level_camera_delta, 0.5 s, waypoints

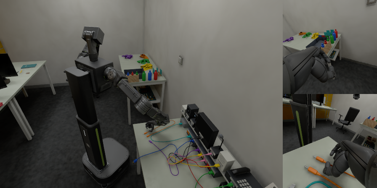R 62 954 927, -36 90 -25, -57 0 82, 12, tips 14 22 91, 14 57 92, 5 36 62, -8 34 55, -18 32 50. L -368 718 1595, 41 87 -28, -56 -1 -83, 4, tips 15 -27 91, 15 -51 92, 6 -36 62, -8 -34 56, -18 -33 50. Base. Camera 980, 0 53 85, 100 -1 0

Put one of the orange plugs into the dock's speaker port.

R496507466500500500493t500503499i500497499m499500500r500500500l500501500 L499500501500500500500 B500500500
